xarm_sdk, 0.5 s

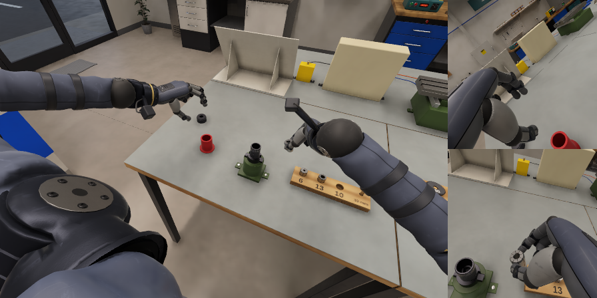R 558 159 1036, 4 44 -90, 100 5 6, 10, tips 15 30 124, 15 64 126, 7 45 63, -10 43 56, -22 42 51. L 474 455 1064, 47 -17 -87, -84 22 -50, 53, tips 15 -13 124, 24 -80 125, 6 -81 126, -10 -40 66, -21 -39 59. Base. Camera 113 50 1453, 53 43 -73, 62 -78 0
right.set_servo_cartesian([557.9, 159.0, 1035.7, 176.0, -26.1, 94.5])
right.set_gripper_position(85)
right.move_thumb(15.1, 29.7, 123.9)
right.move_index(15.0, 63.9, 125.8)
right.move_middle(6.8, 44.8, 63.2)
right.move_ring(-9.9, 43.2, 55.7)
right.move_little(-21.9, 41.5, 51.1)
left.set_servo_cartesian([474.1, 454.9, 1063.6, -150.2, -2.5, -105.9])
left.set_gripper_position(466)
left.move_thumb(14.6, -12.9, 124.4)
left.move_index(23.6, -80.1, 125.3)
left.move_middle(6.3, -81.0, 125.5)
left.move_ring(-9.8, -40.0, 66.0)
left.move_little(-21.4, -39.1, 59.4)
base.move(0.0, 0.0, 0.0)

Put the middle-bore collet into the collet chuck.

right.set_servo_cartesian([528.4, 230.2, 1033.1, 178.4, -45.6, 88.4])
right.set_gripper_position(0)
right.move_thumb(16.8, 43.6, 119.6)
right.move_index(17.1, 48.8, 121.4)
right.move_middle(6.7, 44.3, 63.4)
right.move_ring(-10.1, 42.6, 55.9)
right.move_little(-21.5, 41.5, 51.2)
left.set_servo_cartesian([474.0, 455.0, 1063.5, -150.1, -2.5, -105.9])
left.move_thumb(14.6, -13.0, 124.4)
left.move_index(23.6, -80.3, 125.3)
left.move_ring(-9.8, -40.1, 65.5)
left.move_little(-21.3, -39.1, 58.8)
base.move(-0.1, 0.0, 0.0)
